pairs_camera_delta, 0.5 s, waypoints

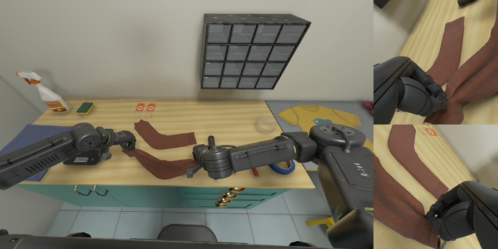R 46 151 551, -1 66 75, -26 -73 63, 0, tips 13 42 100, 19 47 105, 4 48 105, -10 44 102, -23 45 92. L -245 105 590, 0 66 75, -66 57 -50, 0, tips 12 -31 105, 18 -42 105, 4 -41 106, -11 -38 103, -24 -40 92. Base. Head 2 49. Camera 1501, 0 -66 -75

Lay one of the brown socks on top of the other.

R: position x=-50 y=-72 z=-12 rotation rx=+4.1 ry=+2.5 rz=+3.8 thumb thumb_x=+4 thumb_y=+20 thumb_z=-12 index index_x=-3 index_y=-18 index_z=-8 middle middle_x=+0 middle_y=-10 middle_z=-4 ring ring_x=+0 ring_y=-1 ring_z=+0 little little_x=+0 little_y=-1 little_z=+0 | L: position x=-42 y=-87 z=+2 rotation rx=+3.4 ry=+5.6 rz=+1.2 thumb thumb_x=+6 thumb_y=-36 thumb_z=-21 index index_x=-3 index_y=+21 index_z=-11 middle middle_x=+0 middle_y=+11 middle_z=-6 ring ring_x=+0 ring_y=-1 ring_z=+0 little little_x=+0 little_y=-1 little_z=+0 | base forward=+0 left=+0 turn_left=+0.0
